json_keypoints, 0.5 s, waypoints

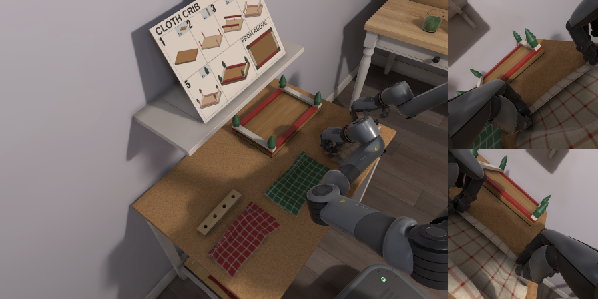R 581 -303 18, -1 0 -100, 98 20 -1, 0, tips 16 36 124, 24 50 125, 6 50 124, -13 40 59. L 560 -118 18, -1 1 -100, -99 -10 1, 0, tips 16 -34 124, 24 -51 125, 6 -49 125, -13 -41 60. Base. Camera 106 648 1058, 54 -33 -77, -61 -79 -9
{"right": {"points": [581.6, -302.9, 138.0, 570.7, -304.9, 18.1, 590.3, -300.8, 17.9], "thumb": [16.3, 35.7, 124.2], "index": [23.8, 50.4, 124.8], "middle": [5.6, 49.6, 123.8], "ring": [-13.3, 40.2, 58.7]}, "left": {"points": [560.7, -118.9, 137.9, 549.7, -118.7, 18.0, 569.6, -116.6, 17.8], "thumb": [16.2, -33.8, 124.2], "index": [23.8, -50.7, 124.9], "middle": [5.6, -49.0, 125.4], "ring": [-13.3, -40.5, 59.6]}, "base": [0.0, 0.0, 0.000]}

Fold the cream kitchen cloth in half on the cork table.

{"right": {"points": [581.5, -303.0, 143.4, 570.4, -305.0, 23.5, 590.0, -301.0, 23.3], "thumb": [18.3, 51.7, 119.2], "index": [22.8, 41.4, 121.8], "middle": [5.6, 44.6, 121.8], "ring": [-13.4, 42.2, 56.5]}, "left": {"points": [560.3, -119.3, 143.0, 548.8, -118.8, 23.2, 568.7, -116.8, 22.9], "thumb": [18.2, -50.8, 119.2], "index": [22.8, -43.7, 121.9], "middle": [5.6, -41.0, 121.4], "ring": [-13.3, -41.5, 57.6]}}
